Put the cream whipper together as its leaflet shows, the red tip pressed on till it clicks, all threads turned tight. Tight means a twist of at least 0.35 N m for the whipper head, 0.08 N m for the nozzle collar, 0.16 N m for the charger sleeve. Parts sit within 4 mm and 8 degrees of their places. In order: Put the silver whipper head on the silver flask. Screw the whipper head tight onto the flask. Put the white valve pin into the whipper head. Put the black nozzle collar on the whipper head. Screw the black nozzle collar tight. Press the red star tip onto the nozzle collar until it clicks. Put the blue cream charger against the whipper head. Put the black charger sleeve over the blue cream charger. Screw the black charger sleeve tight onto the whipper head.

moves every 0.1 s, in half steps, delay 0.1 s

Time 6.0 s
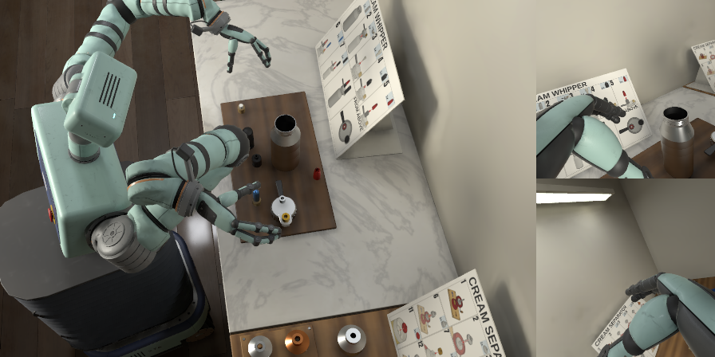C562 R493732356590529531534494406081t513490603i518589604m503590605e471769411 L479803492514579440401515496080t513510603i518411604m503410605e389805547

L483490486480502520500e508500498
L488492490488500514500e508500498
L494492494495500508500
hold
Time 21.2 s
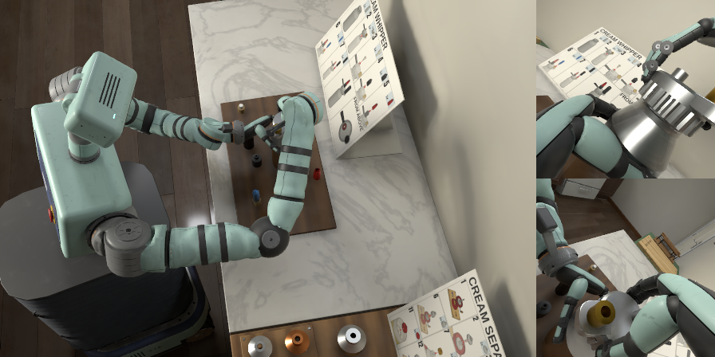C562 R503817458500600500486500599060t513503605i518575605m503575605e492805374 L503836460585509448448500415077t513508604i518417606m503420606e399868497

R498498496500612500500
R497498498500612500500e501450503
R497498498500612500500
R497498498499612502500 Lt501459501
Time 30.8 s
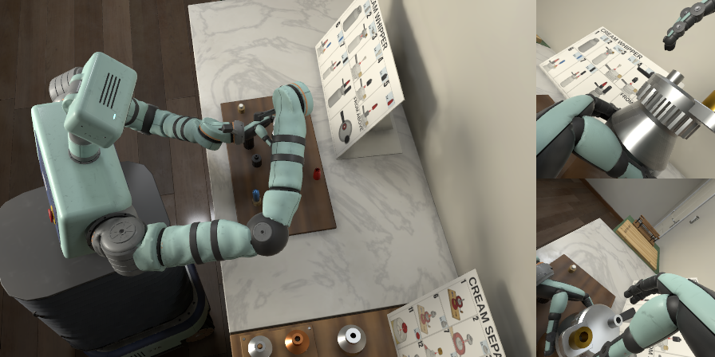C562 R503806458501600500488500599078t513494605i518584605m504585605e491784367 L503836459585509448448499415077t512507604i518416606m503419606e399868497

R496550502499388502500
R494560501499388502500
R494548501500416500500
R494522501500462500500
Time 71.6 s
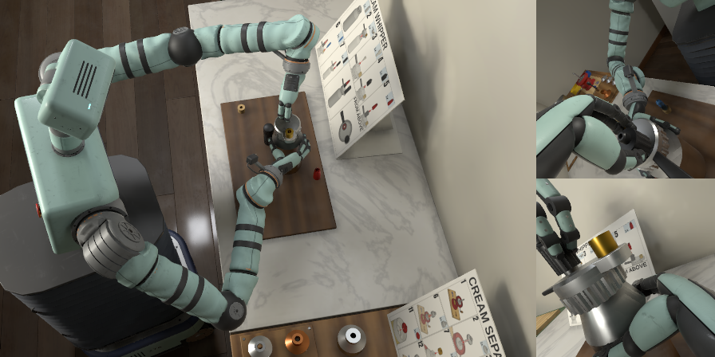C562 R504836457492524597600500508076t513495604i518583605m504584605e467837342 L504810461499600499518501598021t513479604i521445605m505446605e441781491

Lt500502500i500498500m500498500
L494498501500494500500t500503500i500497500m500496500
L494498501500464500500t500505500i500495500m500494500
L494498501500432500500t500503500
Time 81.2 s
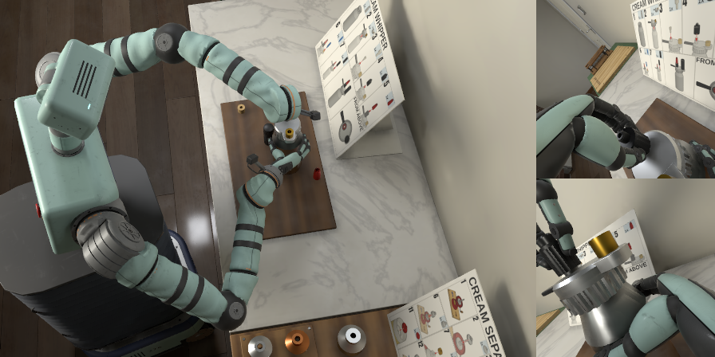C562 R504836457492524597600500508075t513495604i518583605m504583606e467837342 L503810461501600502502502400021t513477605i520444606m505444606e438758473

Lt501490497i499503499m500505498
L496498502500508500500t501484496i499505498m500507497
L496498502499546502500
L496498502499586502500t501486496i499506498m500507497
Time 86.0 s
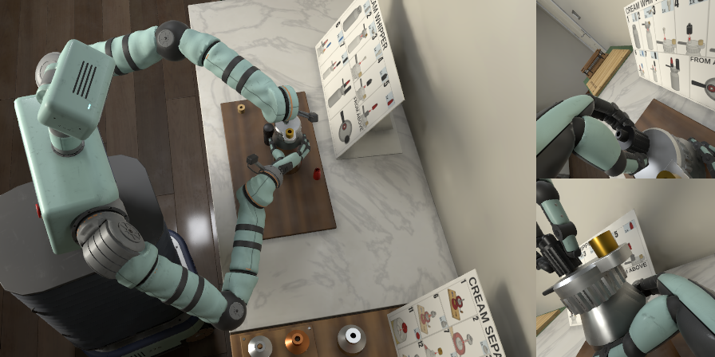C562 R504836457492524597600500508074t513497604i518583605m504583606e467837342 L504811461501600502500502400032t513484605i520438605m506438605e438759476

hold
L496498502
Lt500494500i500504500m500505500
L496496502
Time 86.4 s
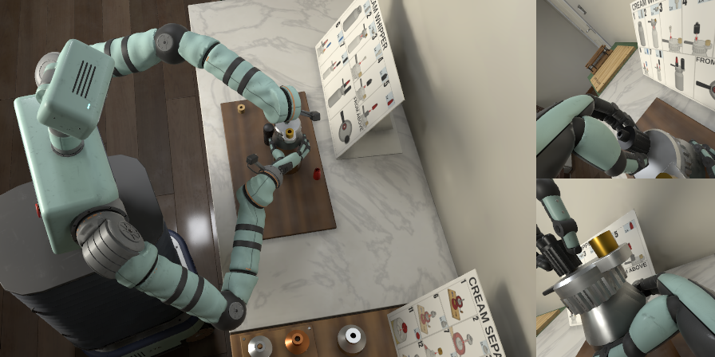C562 R504836457492524597600500508074t513497604i518583605m504583606e467837342 L503811461501600502502502400032t513483605i520438605m506438605e438759473

L498496503t500494500i500504500m500505500
Lt500495500i500504500m500505500
Lt500495500i500505500m500501500
Lt500499499i500501500m500501499
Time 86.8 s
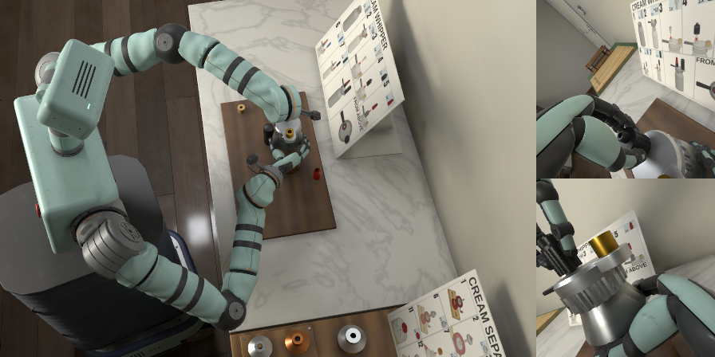C562 R504836457492524597600500508074t513497604i518583605m504583606e467837342 L504810461501600502502502400022t513478605i520443605m506443606e438759473

Lt500494498i500502499m499504498
Lt501489497i499504499m499506498
L496498502499520502500t501490498i499504499
L496498502499564502500i499504499
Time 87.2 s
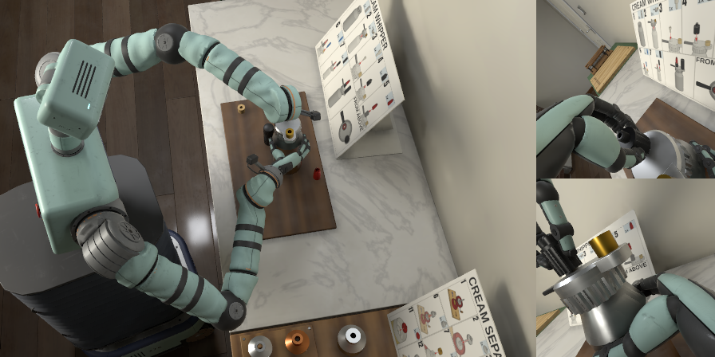C562 R504836457492524597600500508074t513497604i518583605m504583606e467837342 L504811461501600502500502400020t513476604i520443605m505444605e438759473

L495498504498598499500t500491497i499505498
L495498504498610499500t500489497i499506499m500506498
L496498502498610499500t500488497i499506499m500507498
L497498501497610501500t500487497
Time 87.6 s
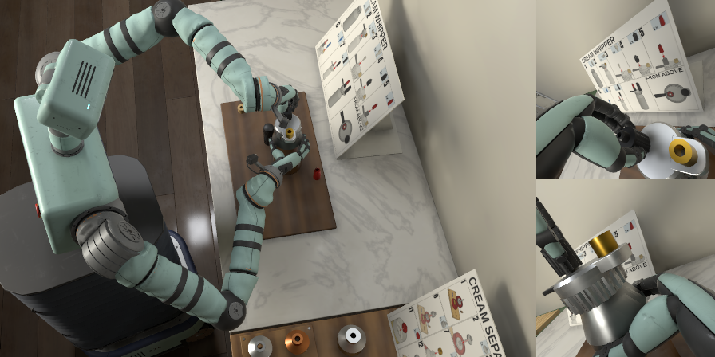C562 R504836457492524597600500508074t513497604i518583605m504583606e467837342 L503810461501600501434502425020t513476604i520443605m505444605e435759494

L497498501497612501500
L497500501498612499500t500488496i499507498
L497500501498610499500
L497500501497610501500
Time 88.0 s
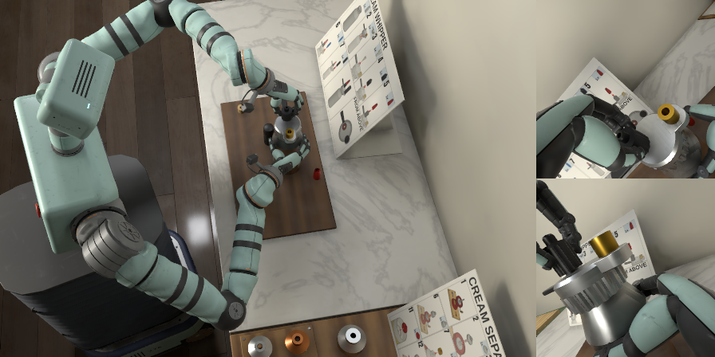C562 R504836457492524597600500508074t513497604i518583605m504583606e467837342 L503810461501600500400501498019t513476604i520444605m505444606e429773514

L497500501497612501500
L498498499497612501500
L498498499500610500500
L498498499500610500500
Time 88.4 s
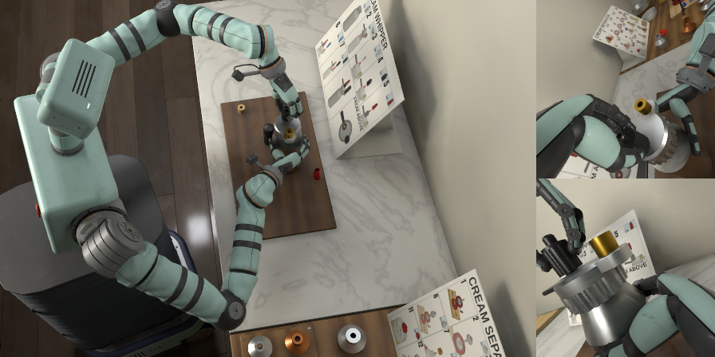C562 R504836457492524597600500508074t513497604i518583605m504583606e467837342 L503810462500600498432501573019t512476604i519444605m505444605e428785517

L498498499498606499500
L497496498498594499500
L498494499501584498500
L497496498503558499500
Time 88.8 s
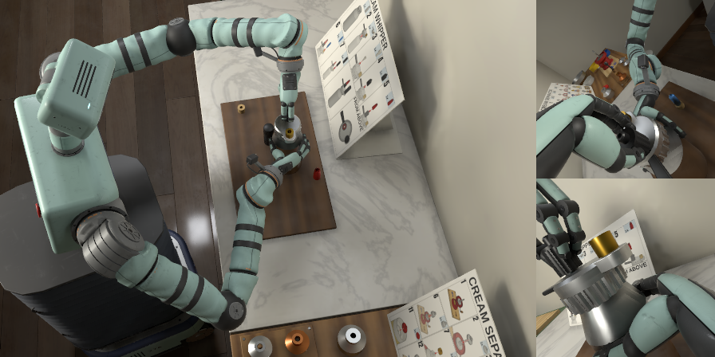C562 R504836457492524597600500508074t513497604i518583605m504583606e467837342 L504811462499600497500503600019t513477604i519444605m505445605e436786503

Rt501541496m500486499 L495498497503524499500
hold
hold
L493496503t499491498i500503499m500504498e506506487
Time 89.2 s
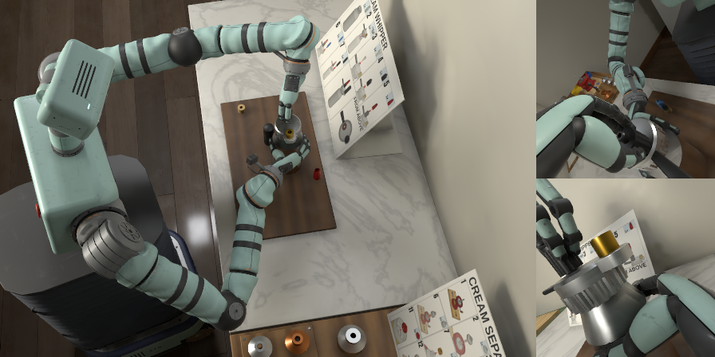C562 R504836457492524597600500508074t513497604i518583605m504583606e467837342 L504811461499600498518503598019t513477604i519444605m505445605e440781490

L494496501t500498500i500501500m500501500e506508487
Lt500501500i500499500m500499500
Lt500501500i500499500m500498500
Lt500502500i500498500m500498500
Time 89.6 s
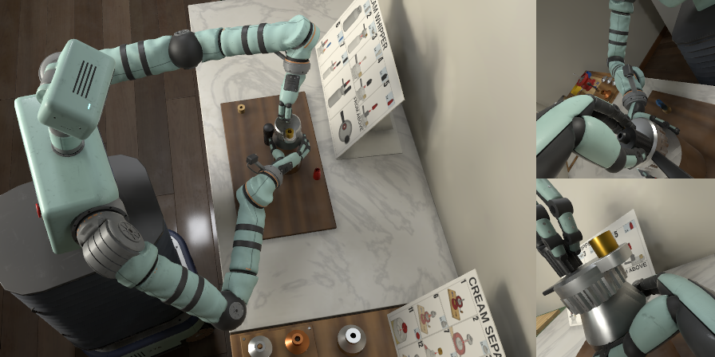C562 R504836457492524597600500508074t513497604i518583605m504583606e467837342 L504811462499600498518502598022t514479605i520443605m505444606e441783490

L494498501500494500500t500502500i500497500m500497500
L494498501502466501500t500505500i500495500m500495500
L494498501502436501500t499504500i500497500
L493498503500416500500i500498500m501497500
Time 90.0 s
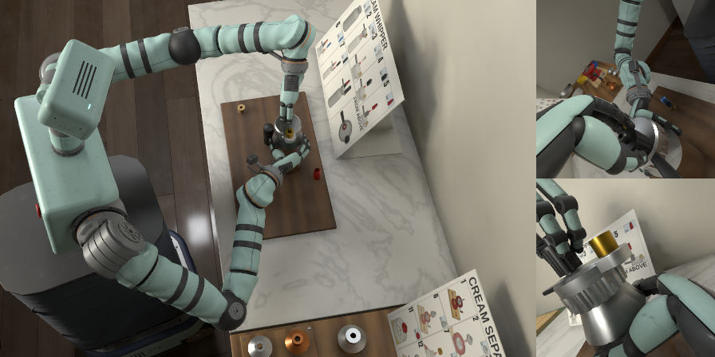C562 R504836457492524597600500508074t513497604i518583605m504583606e467837342 L504811461499600499501501600029t513482605i520439605m505440605e439785495

L493498503498402499500
L494498501498392499500
L496498499498390499500e465502554
L496498499498390499500
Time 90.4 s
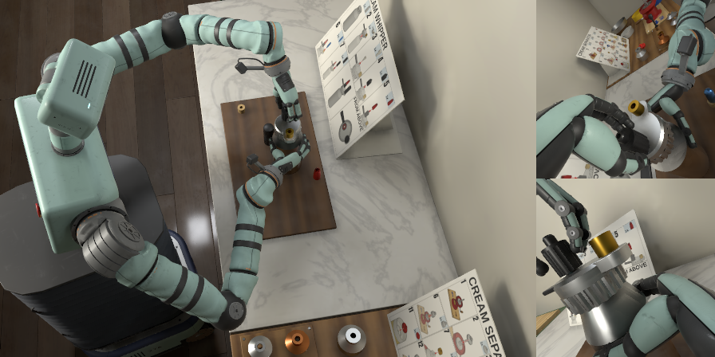C562 R504836457492524597600500508074t513497604i518583605m504583606e467837342 L503811462500600499432500574033t513484605i520438605m506438606e431791513

L496498499498390499500
L497496498499390497500
L497496498501390498500
L498496499500390500500
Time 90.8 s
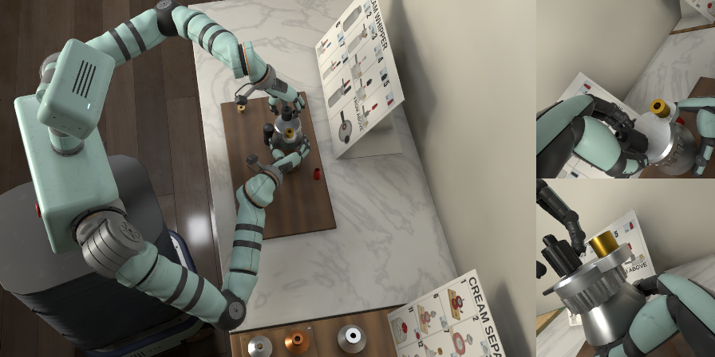C562 R504836457492524597600500508074t513497604i518583605m504583606e467837342 L503811462501600499400501499033t513484605i520438605m506438606e428784517

L499496497500390500500
L499496497501388498500
L498494499503388499500
L497494501502390501500
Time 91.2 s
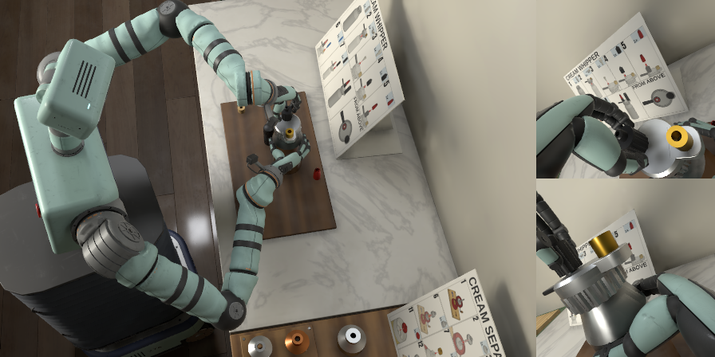C562 R504836457492524597600500508074t513497604i518583605m504583606e467837342 L503811461502600500433501426033t513484605i520438605m506438606e435769502

L497496501502388501500e518458366
L498494499502406501500e509474372
L498488496501450498500
hold
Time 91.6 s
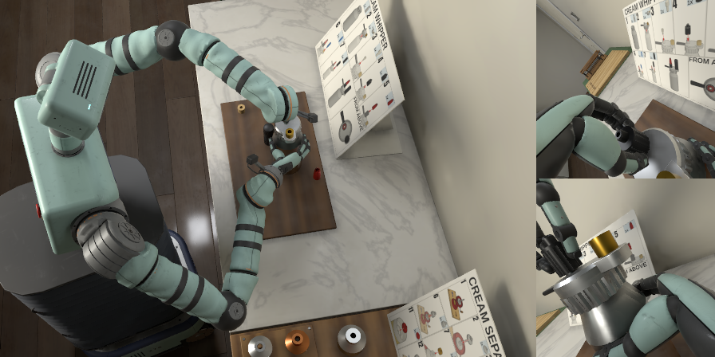C562 R504836457492524597600500508074t513497604i518583605m504583606e467837342 L504811461501600502500502400033t513484605i520438605m506438606e438759476

hold
L496498502
Lt500494500i500504500m500505500
L497498501m500506500
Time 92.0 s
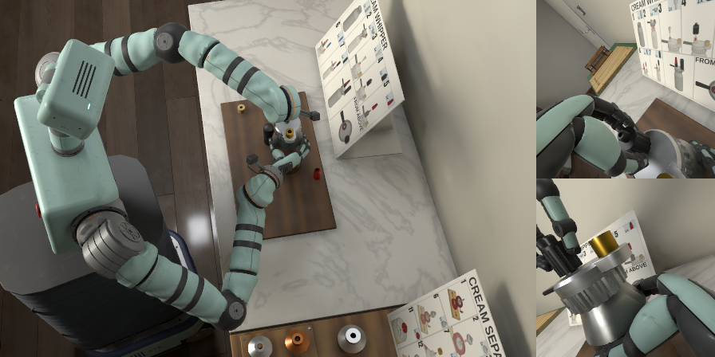C562 R504836457492524597600500508074t513497604i518583605m504583606e467837342 L503811461501600502502502400032t513484605i520438605m506438606e438759474

L498498503500498500500t500494500i500504500
Lt500495500i500505500m500506500
Lt500498500m500501500
L494496501500502500500t500500499i500502500
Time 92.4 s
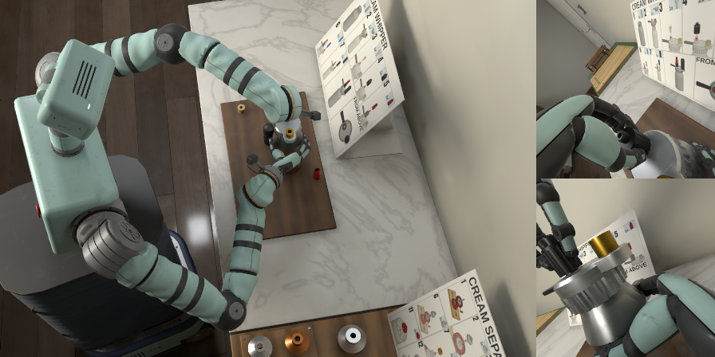C562 R504836457492524597600500508074t513497604i518583605m504583606e467837342 L504811461501600502503502400021t513478605i520443605m506444606e438759473

Lt500494498m500503498
Lt501489497i499503499m500506498
L497498501498516499500i499504499
L496498502499560502500
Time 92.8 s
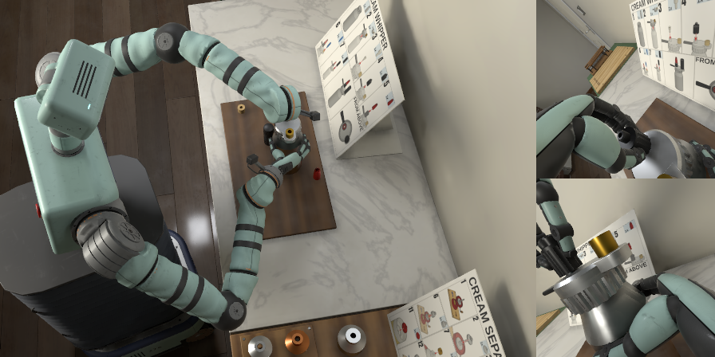C562 R504836457492524597600500508074t513497604i518583605m504583606e467837342 L503811461501600502500502400020t513477604i520444605m506445605e438759474

L496498502499596502500
L496498502498608499500t500490497i499506498m499505498
L496498502498610499500t500488497m499506498
L497498501497610501500t500487497i499507498m500507498
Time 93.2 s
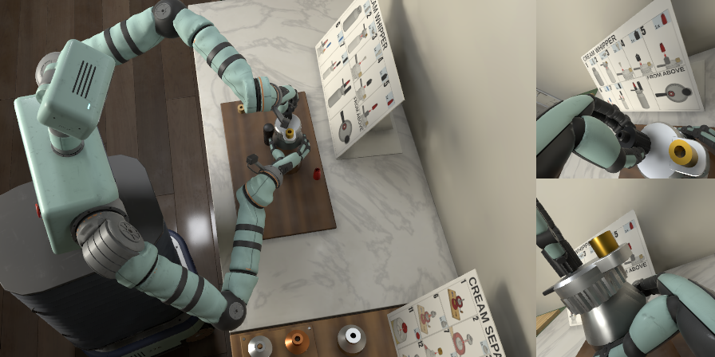C562 R504836457492524597600500508074t513497604i518583605m504583606e467837342 L503811461501600501435502424019t513476604i520443605m505445605e435759493

L497498501497610501500
L497500501498610499500
L497500501498610499500
L497500501497612501500
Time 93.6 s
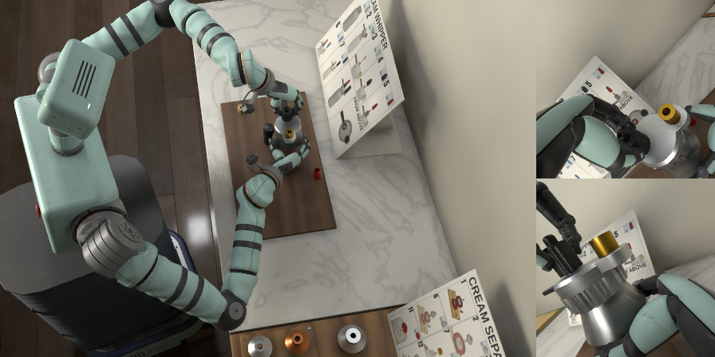C562 R504836457492524597600500508074t512497604i518583605m504583606e467837342 L503811461502600500400502496019t512476604i520444605m506445606e429773514

L497500501497612501500
L498498499497610501500
L498498499497610501500
L498498499500612500500
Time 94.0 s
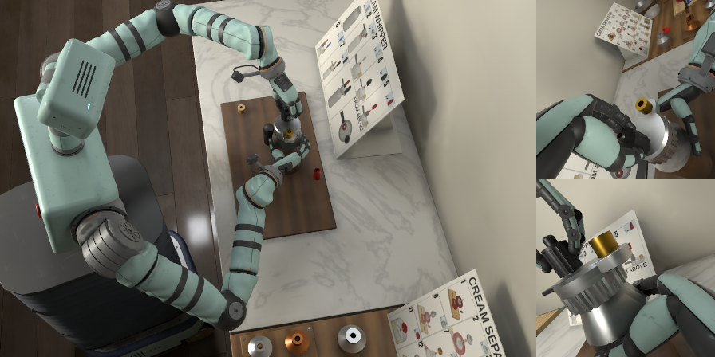C562 R504836457492524597600500508074t512497604i518583605m504583606e467837342 L503811462500600498430501571019t512476604i520444605m506445606e427785518

L498498499500608500500
L498498496498596499500t503487496m499507497
L498496499501584498500
L497496498503560499500
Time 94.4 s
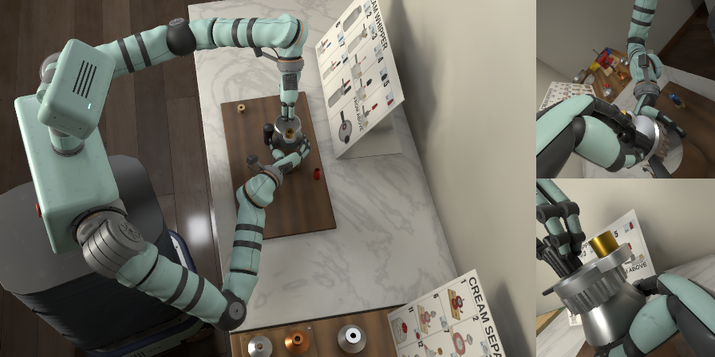C562 R504836457492524597600500508074t512497604i518583605m504583606e467837342 L504811462499600497499503600019t512476604i519444605m505446605e436786503

L494496498503528499500
L493496500
hold
Lt500489497i500505499m500504499
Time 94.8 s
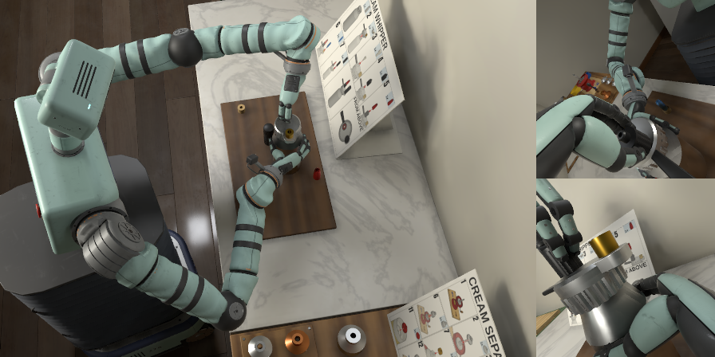C562 R504836457492524597600500508074t512497604i518583605m504583606e467837342 L504811462499600498519502598019t514477604i519444605m505446605e441781490

Lt500495499i500503500m500502500
L494496501t500501500i499500500m500500499e503506488
Li500499500m500499500
Lt500501500i500498500m500498500
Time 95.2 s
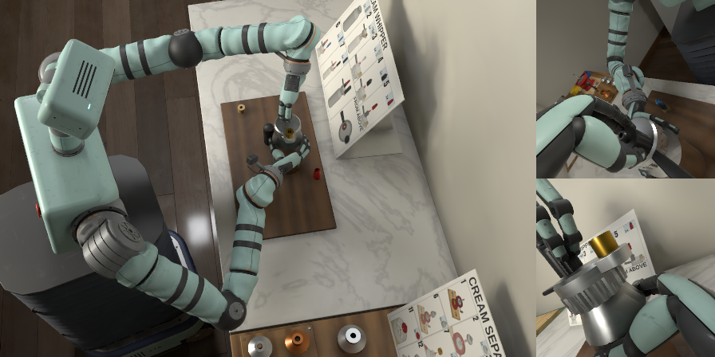C562 R504836457492524597600500508074t513497604i518583605m504583606e467837342 L504811462499600498519502598021t514478605i519443606m505445605e441782489

Lt500502500i500498500m500498500
Lt500503500i500497500m500497500
L494498501500478500500t500505500i500496500m500494500
L494498501500446500500i500497500
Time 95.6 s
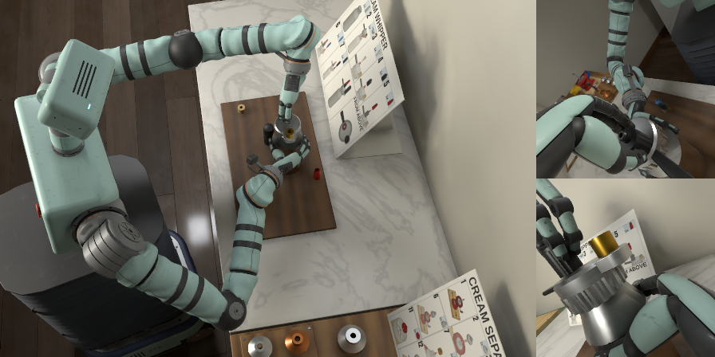C562 R504836457492524597600500508074t513497604i518583605m504583606e467837342 L504811461499600498516502599026t514480605i520440606m505442605e441782489

L493498503500426500500t499503500e467554586
L493498503498412499500t499501500m501499500
L494498501498398499500
L493498500498392499500
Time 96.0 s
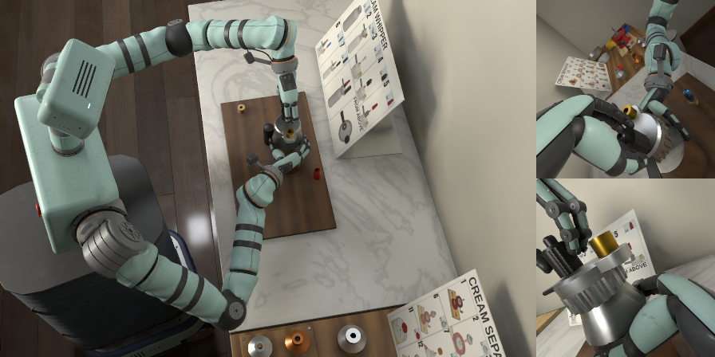C562 R504836457492524597600500508074t513497604i518583605m504583606e467837342 L504811462499600499458501591033t513484605i520438606m505438605e434792507

L494498498498390499500
L497498498498390499500
L497498498498390499500
L497496498498390499500
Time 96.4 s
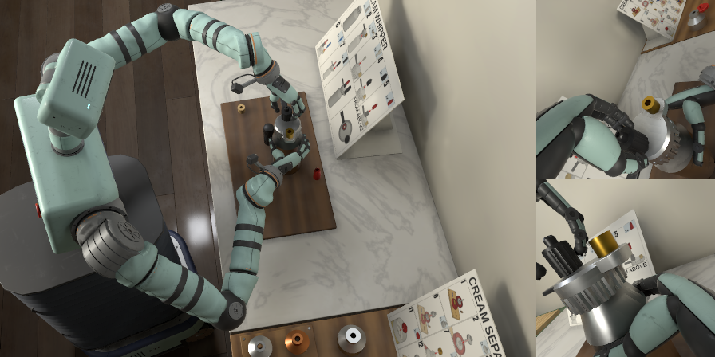C562 R504836457492524597600500508074t513497604i518583605m504583606e467837342 L503811462501600499405501530033t513484605i520438606m506438605e428788517

L498496499500388500500
L498496499500388500500
L498494496501390498500
L498494499503390499500
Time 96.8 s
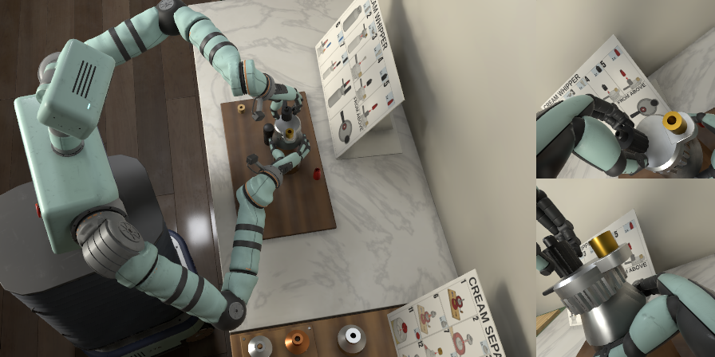C562 R504836457492524597600500508074t513497604i518583605m504583606e467837342 L503811461502600499414501449033t513484605i520438606m506438605e432775509

L498494499502390501500
L498496499502388501500e518448373
L497496501502392501500e514462361
L498490499500426500500
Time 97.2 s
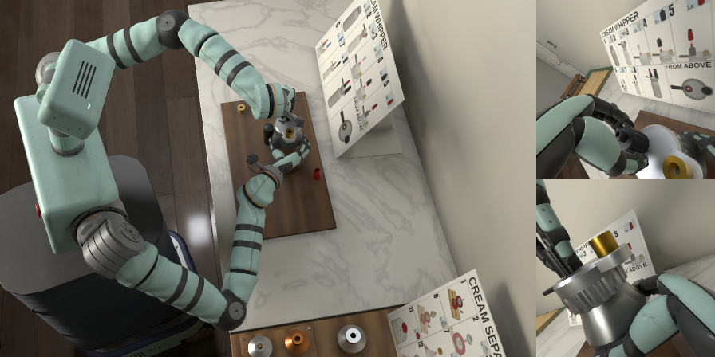C562 R504836457492524597600500508074t513497604i518583605m504583606e467837342 L503812461501600501479501402033t513484605i520438606m506438605e438761486

hold
L494496501500496500500
hold
L496496499500500500500t500497500i500503500m500502500
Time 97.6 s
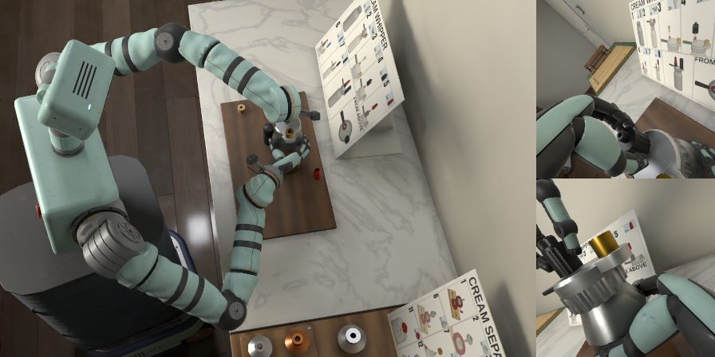C562 R504836457492524597600500508074t513497604i518583605m504583606e467837342 L503811461501600501502501400033t513484605i520438606m506438605e438759474

Lt500494500i500506500m500505500
L496498502m500505500
Lt500495500i500506500m500505500
Lt500495500i500506500m500506500
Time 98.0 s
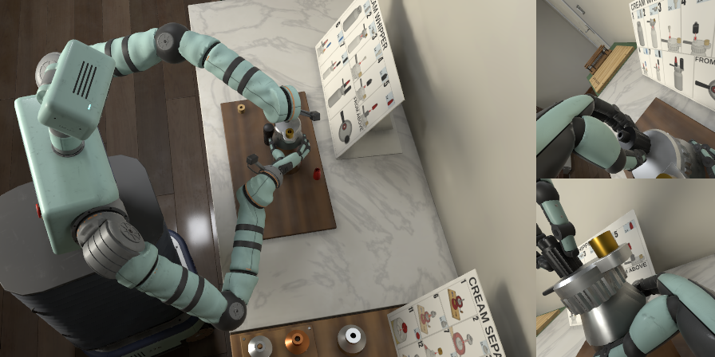C562 R504836457492524597600500508074t513497604i518583605m504583606e467837342 L503811461501600502502501400023t513479605i520443606m506442605e438759474

Lt500501500i500501500m500505500
Lt500498499i500503499m500501499
Lt501489497i499507498m499504498
L497498501500502500500t502483495i499509497m499506497
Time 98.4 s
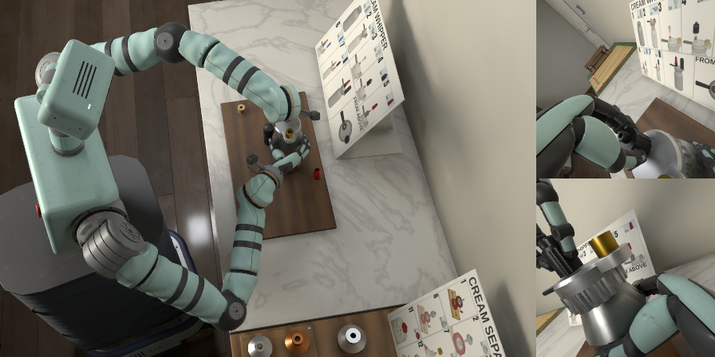C562 R504836457492524597600500508074t513497604i518583605m504583606e467837342 L503811461501600501502501400021t513479605i520445606m506445606e438759474

L497498501500538500500
L496498502500586500500i499509498m500507498
L495498504499610502500t502484495i499511497m500507497
L496498502497614501500t502482495i498512497m500508497
